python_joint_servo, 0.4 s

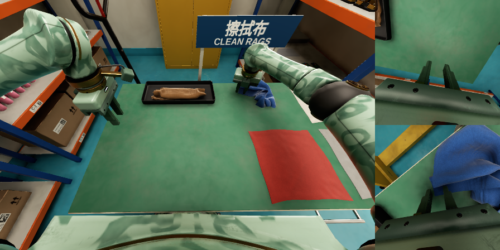R joints 88 24 -80 48 95 -92 73, 699 -282 815, 19 -11 -98, -37 -93 3, 28. L joints 91 54 -69 125 140 -131 29, 420 222 952, -1 -1 -100, -100 -2 1, 30. Torso joints 241. Base. Head 0 56. Camera 179 0 1262, 56 0 -83, 0 -100 0
right.servo_j([1.537, 0.425, -1.391, 0.832, 1.650, -1.600, 1.282])
right.gripper.move(0.028)
left.servo_j([1.592, 0.936, -1.197, 2.187, 2.440, -2.279, 0.510])
left.gripper.move(0.030)
torso.move(0.241)
base.move(0.000, 0.000, 0.000)
head.move(0.000, 0.979)

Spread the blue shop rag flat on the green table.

right.servo_j([1.533, 0.426, -1.390, 0.825, 1.646, -1.593, 1.273])
right.gripper.move(0.026)
left.servo_j([1.592, 0.934, -1.198, 2.185, 2.440, -2.280, 0.510])
